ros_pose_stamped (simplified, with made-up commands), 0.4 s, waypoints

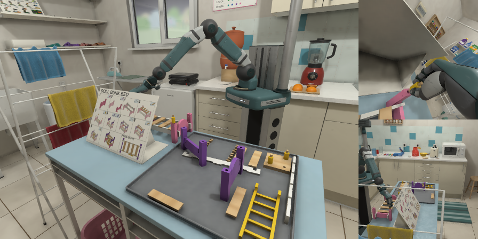R 740 -97 149, 22 -5 -97, 96 -14 23, 11, tips 15 34 125, 21 60 126, 4 59 126. Base. Camera 850 930 462, -32 -87 -37, -93 36 -4
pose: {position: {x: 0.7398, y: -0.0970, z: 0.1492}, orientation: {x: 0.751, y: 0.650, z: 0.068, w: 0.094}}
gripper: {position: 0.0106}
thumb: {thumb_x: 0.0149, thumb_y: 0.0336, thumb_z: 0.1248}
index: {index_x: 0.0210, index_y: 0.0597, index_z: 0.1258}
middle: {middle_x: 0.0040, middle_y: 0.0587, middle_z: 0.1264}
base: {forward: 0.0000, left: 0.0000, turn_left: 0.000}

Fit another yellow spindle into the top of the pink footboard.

pose: {position: {x: 0.7399, y: -0.0969, z: 0.1468}, orientation: {x: 0.752, y: 0.651, z: 0.061, w: 0.084}}
gripper: {position: 0.0000}
thumb: {thumb_x: 0.0145, thumb_y: 0.0437, thumb_z: 0.1218}
index: {index_x: 0.0205, index_y: 0.0539, index_z: 0.1240}
middle: {middle_x: 0.0044, middle_y: 0.0539, middle_z: 0.1245}
